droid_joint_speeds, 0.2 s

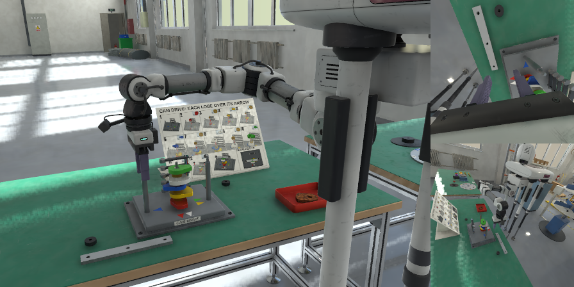R joints 12 100 -87 104 -79 91 12, 615 319 1016, -1 0 -100, 98 -18 -1, 48. Torso joints 683. Base. Camera -263 643 1383, 81 -51 -30, -54 -84 -2

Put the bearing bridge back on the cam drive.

[-0.48, -0.21, -0.30, -0.14, -0.27, -0.23, 0.30, 0.56, 0.000, 0.000, 0.000, 0.00]
